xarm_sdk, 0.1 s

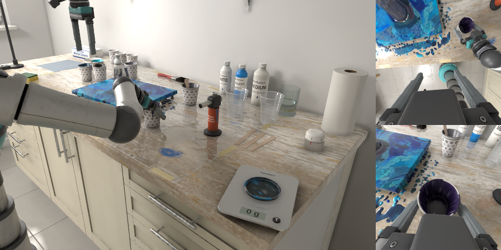R 585 -6 47, 68 21 -70, 30 -95 0, 80. L 427 147 300, 0 0 -100, 0 -100 0, 80. Camera -93 -818 510, 66 61 -43, 68 -73 1
right.set_servo_cartesian([585.1, -5.5, 47.5, 179.9, -45.4, 17.6])
right.set_gripper_position(850)
left.set_servo_cartesian([426.7, 146.8, 300.5, -180.0, -0.1, 0.0])
left.set_gripper_position(850)

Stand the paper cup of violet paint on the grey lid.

right.set_servo_cartesian([593.7, -1.8, 38.2, 179.9, -45.5, 17.6])
left.set_servo_cartesian([426.6, 146.8, 300.5, -180.0, 0.0, 0.0])
